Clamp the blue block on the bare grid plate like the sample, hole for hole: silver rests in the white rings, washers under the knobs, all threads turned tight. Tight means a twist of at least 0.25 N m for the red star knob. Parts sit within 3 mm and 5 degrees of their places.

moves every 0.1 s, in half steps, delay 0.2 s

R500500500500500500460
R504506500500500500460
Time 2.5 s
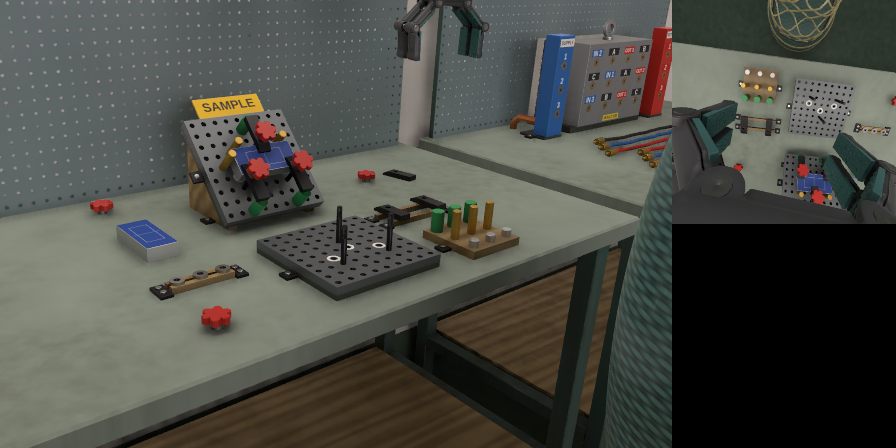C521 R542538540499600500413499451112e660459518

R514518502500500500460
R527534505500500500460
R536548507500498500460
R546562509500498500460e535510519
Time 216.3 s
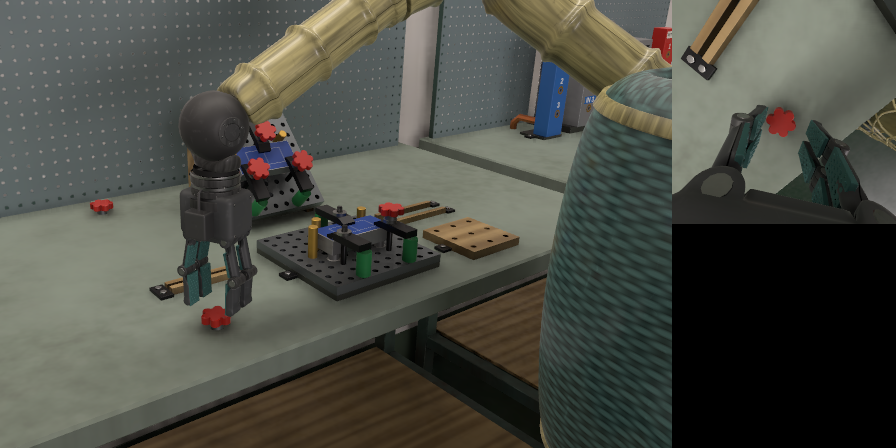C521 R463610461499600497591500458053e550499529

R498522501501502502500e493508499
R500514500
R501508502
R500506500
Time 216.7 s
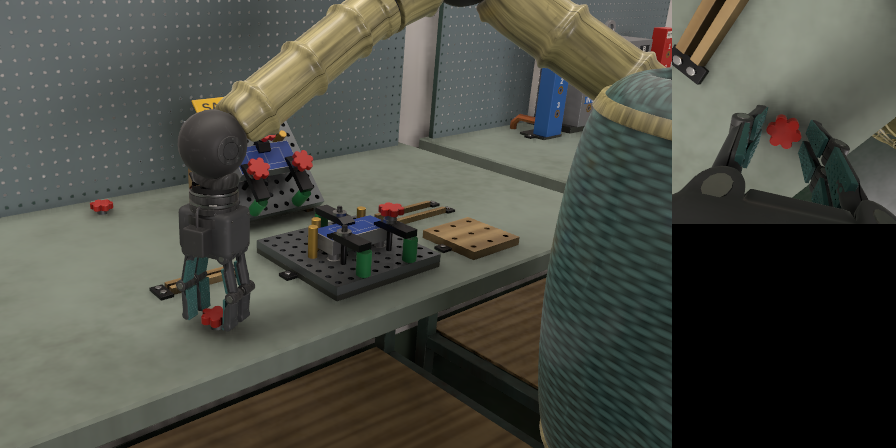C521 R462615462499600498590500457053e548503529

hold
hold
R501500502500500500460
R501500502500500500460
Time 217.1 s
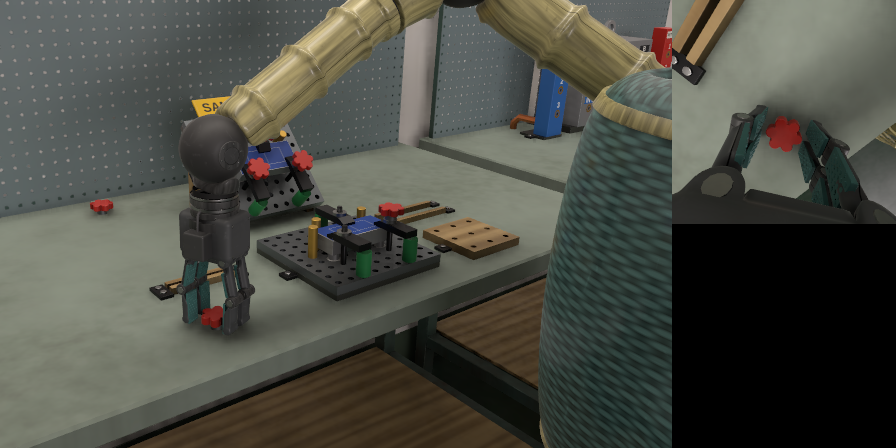C521 R462617462499600498590500457053e547503529

R500500500500500500460
R502500499500500500462
hold
R500500500
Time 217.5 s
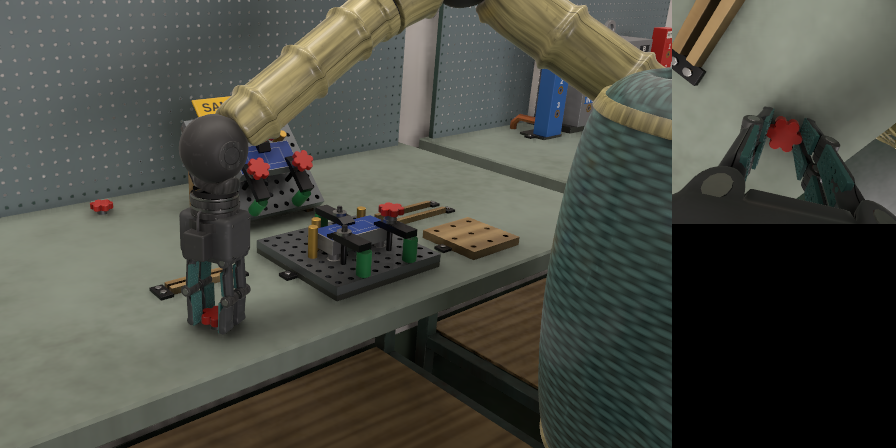C521 R462617462499600498590500457037e548503529

hold
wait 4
R500484500
R503468501500498500500
R516454515500488500500
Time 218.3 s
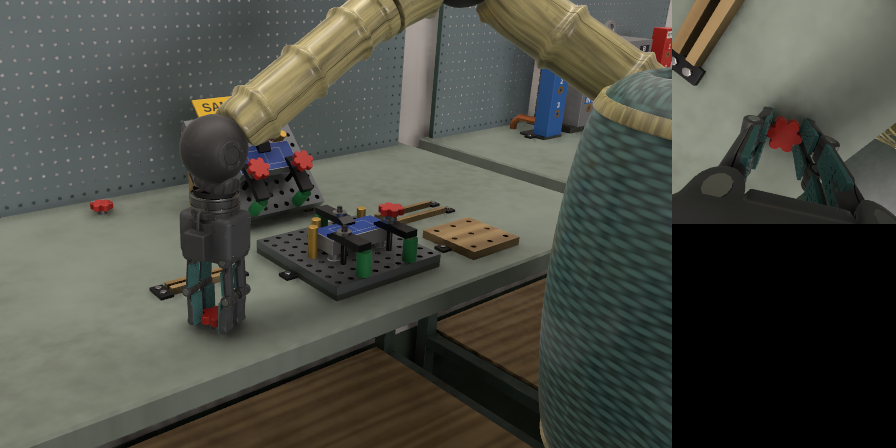C521 R462617462499600498590500457037e548503529

R531448529500480500500
R547448549500474500500e553480561
R559454561499472498500e563486574
R566460566499470498500e569486576
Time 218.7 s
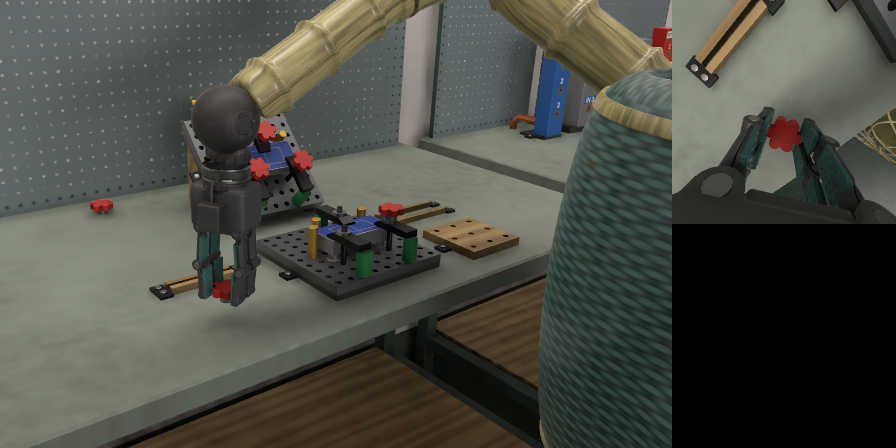C521 R467606466498600498594501467037e553498533

R569464567501470497500e571488573
R569468567501470497500e572492570
R567470568499470498500e577498570
R568470570500468500500e581500568
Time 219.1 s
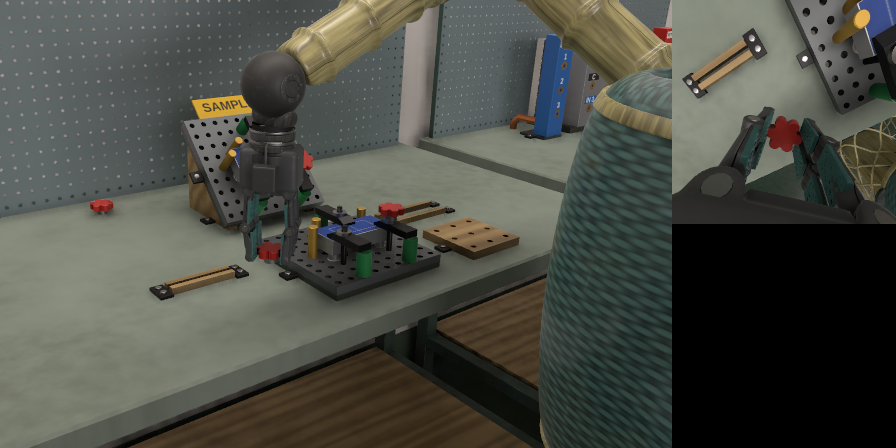C521 R479598479499600497599501486037e568495549

R570472569502470499500e581502564
R566474566501472497500e579506560
R562480562501472497500e576510555
R550492550501476497500
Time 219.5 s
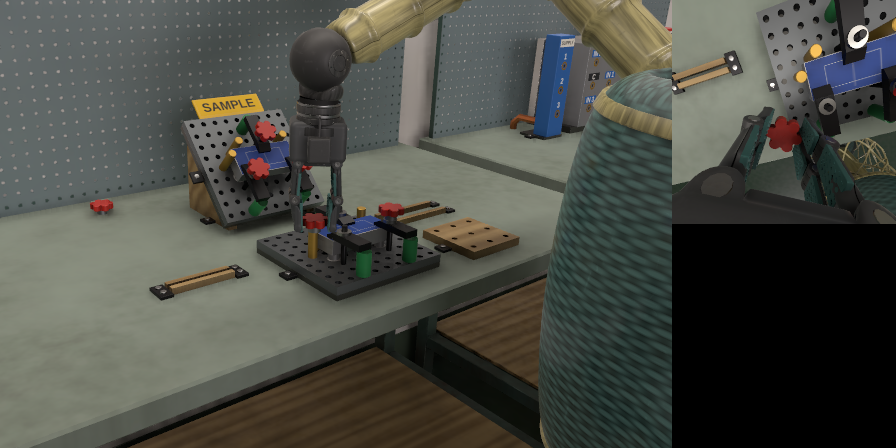C521 R496591496499600497599501512037e586494564

R534502535499482498500
R517510518499490498500
R505516506502496499500
R499514498
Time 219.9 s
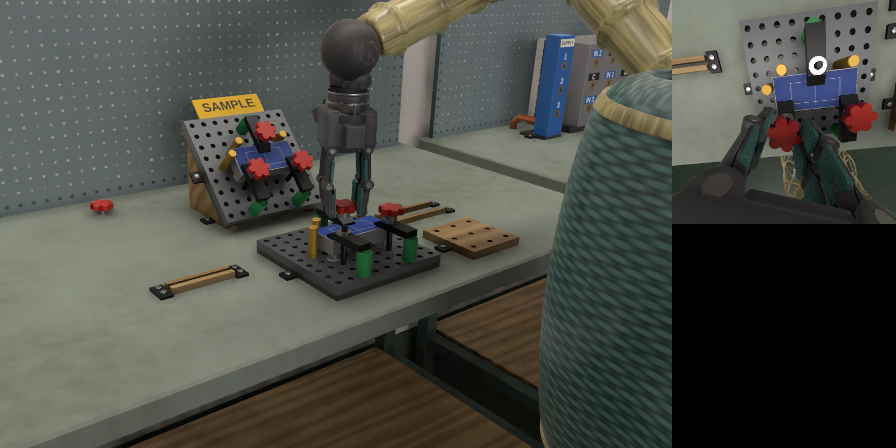C521 R506590506500600497596501527037e600497573

R498508496
R500504500
hold
hold
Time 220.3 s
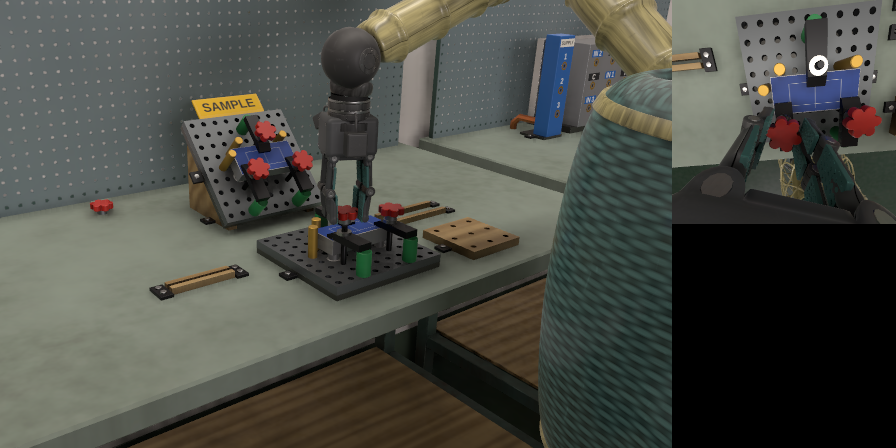C521 R506592506500600498596500528037e599497574

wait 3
R500500500
R500504500503500501500
R499506498
R499506498
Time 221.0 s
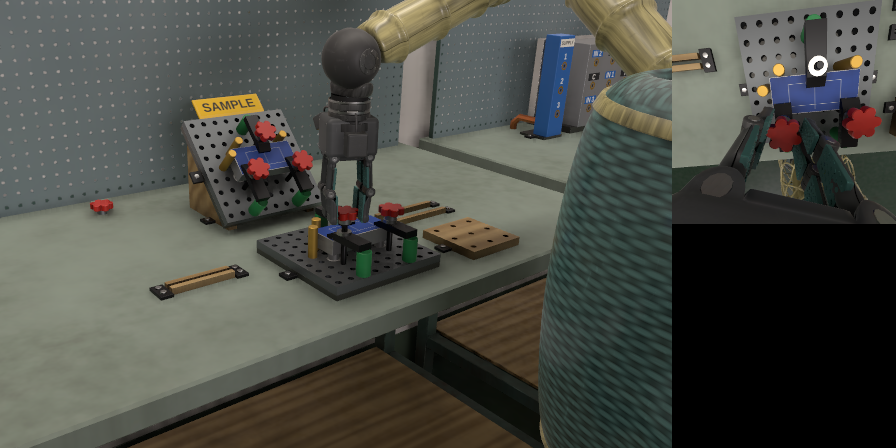C521 R506593506500600498596501528037e599498574

R500506500
R502508499
hold
hold
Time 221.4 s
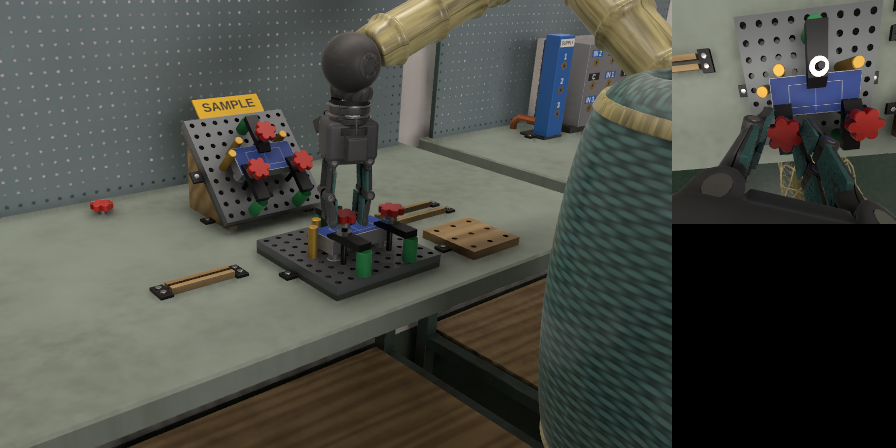C521 R506594506500600499596500528037e599497573

R499502498
R499502498500506500500
R499504498500544500500e499482487
R499504498500586500500
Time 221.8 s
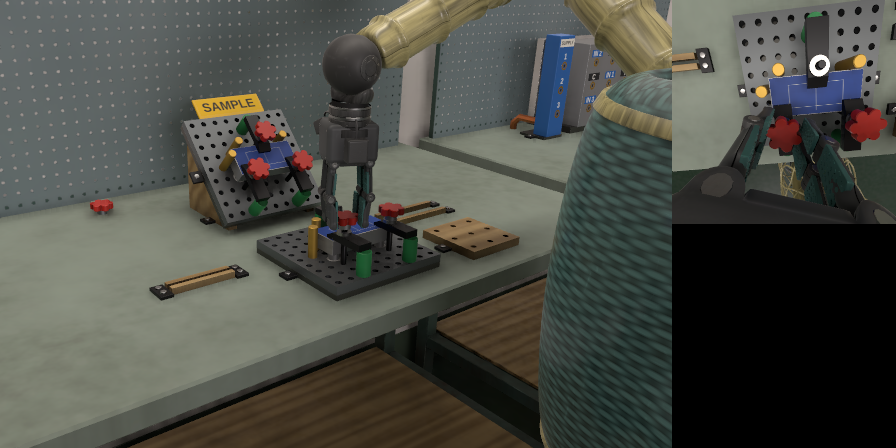C521 R506595506500600499596501528037e598498573

R499504498500604500500e502448457
R499502498499608498500
R499502498499606498500e499444445
R499502498499608498500
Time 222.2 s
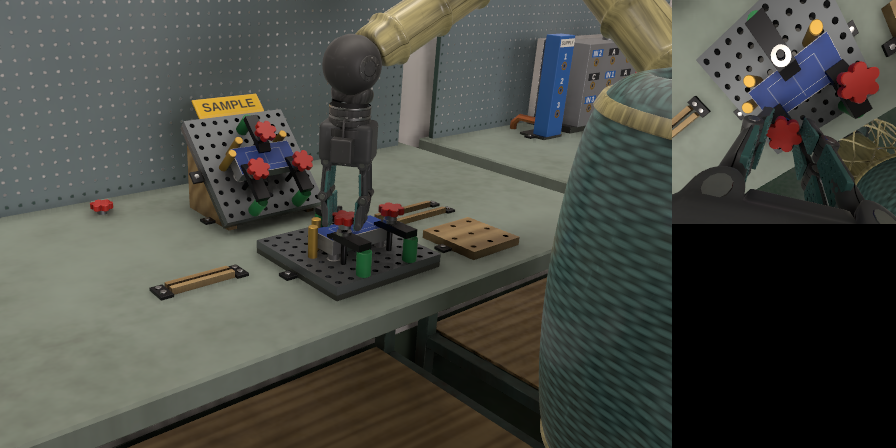C521 R506595506499600499597500476037e599490568

R499502498499608498500e496442435
R501502497499606498500
R501502497499608498500e494446426
R501502497499608498500
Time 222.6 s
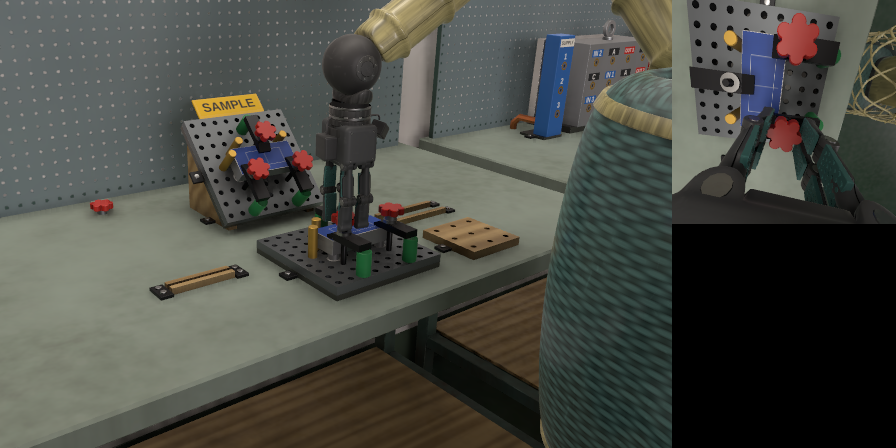C521 R506595506499600499540499408037e599477555

R501502497499608498500e491452416
R501502497499606498500
R501502497499608498500
R503502496499608498500e485464407
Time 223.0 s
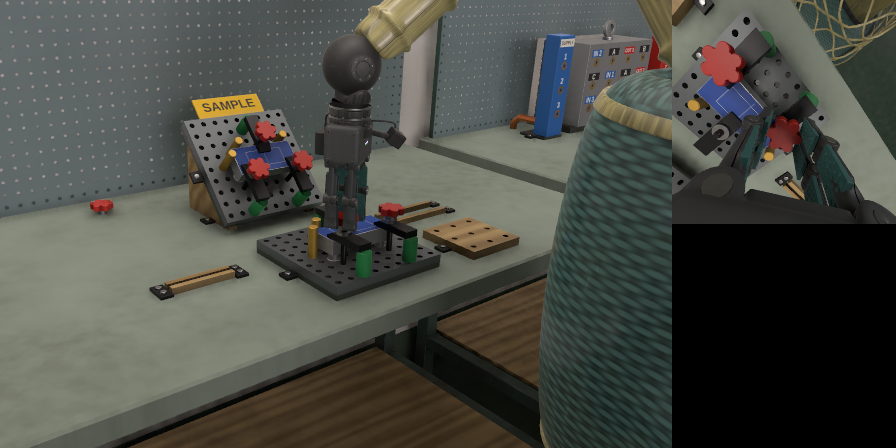C521 R506595506499600499470499405037e598465537

R503502496499606498500
R503502496499598498500
R503502496499562498500
R503500496499522498500
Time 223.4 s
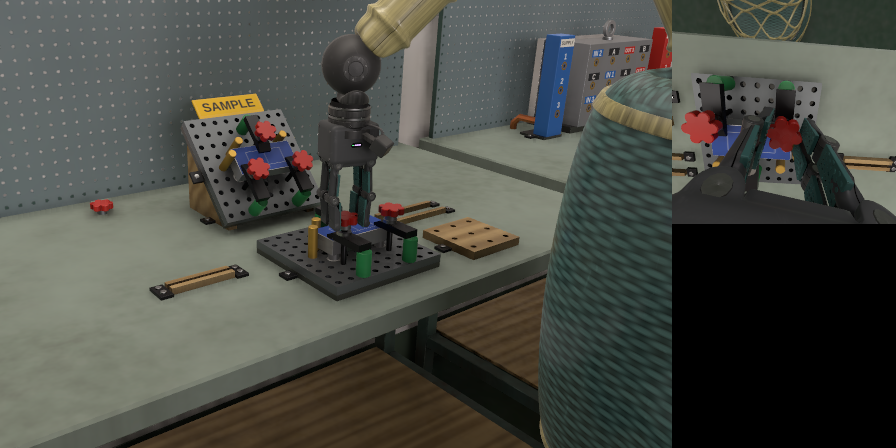C521 R505595506499600499406499465037e595456516

hold
hold
R500500500500500500500
hold
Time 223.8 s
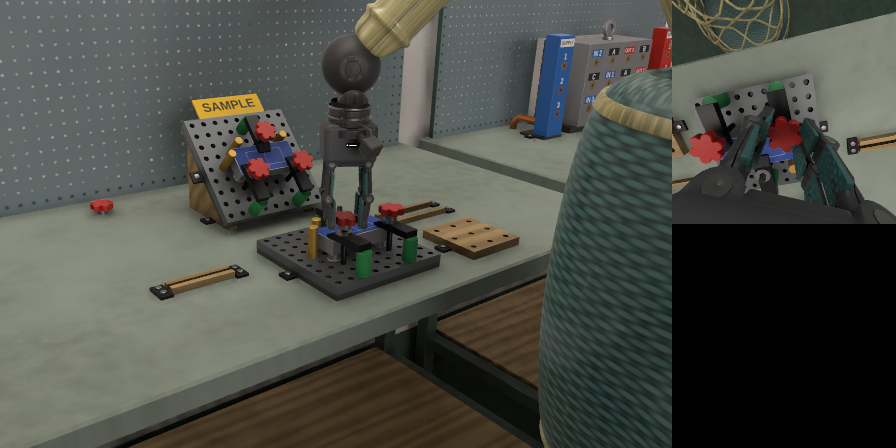C521 R505595506499600500401499483037e594455508

hold
hold
R501500497499456498516
R503502496499412498500
R502502499498394501500e514530601
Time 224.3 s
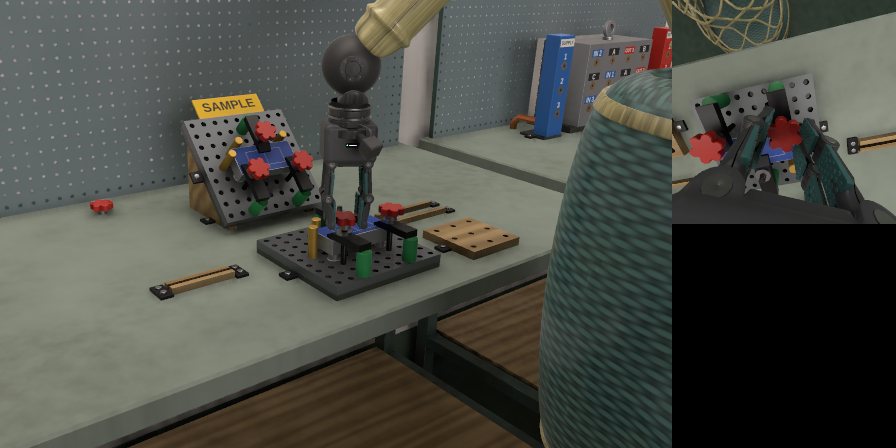C521 R505595506499600500402499480037e594455508

R500500500498396501500e513538604
R499500498500396500500
R497500499501396502500e510546592
R498500501500398500500
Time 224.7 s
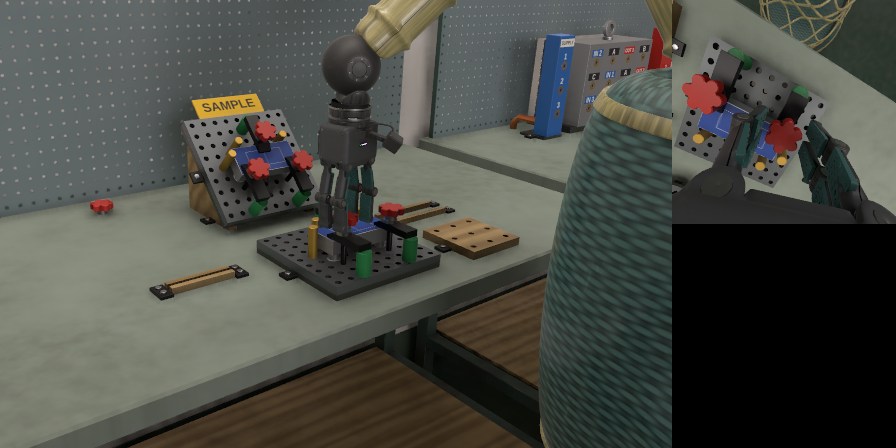C521 R506595506500600499445499417053e597460527

R501500502500398500500
R500500500500398500500e504554580
R499500498500396500500
R500502500498396501500e501560572
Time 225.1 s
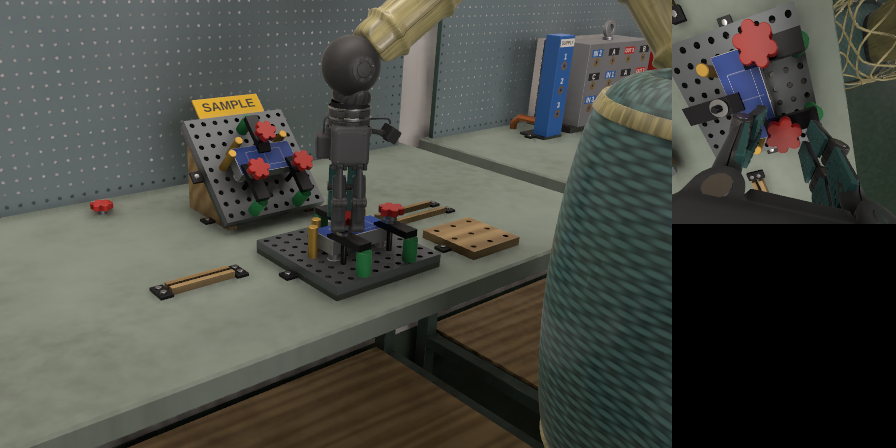C521 R506595506500600499520499402053e598470546

R500502500498396501500
R499500498500398500500e498560558
R499500498500398500500
R500500500500398500500e498558547
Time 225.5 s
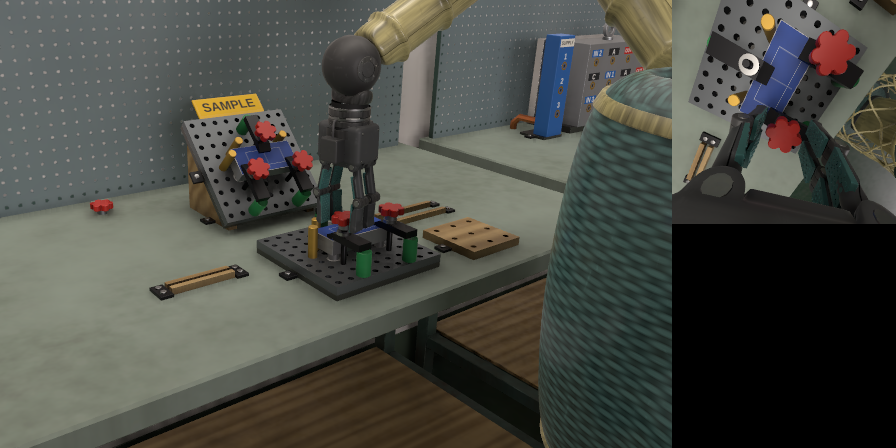C521 R506595506500600499578499437053e599483561

R500500500500404500460
R500500500500440500460
R497498499500488500460e498508505
R499498498500544500490
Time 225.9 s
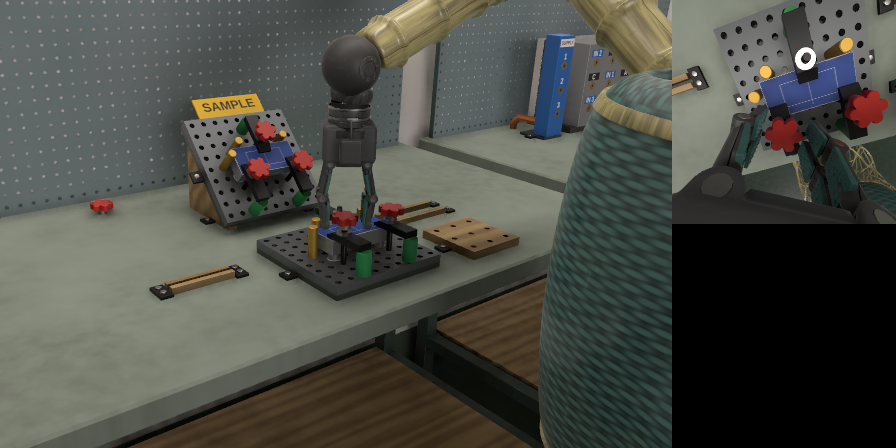C521 R506595506500600499599500513045e598495572

R499498498500588500490e501452464
R499498498502608499490
R499498498500608500500e501440446
R499498498500582500500
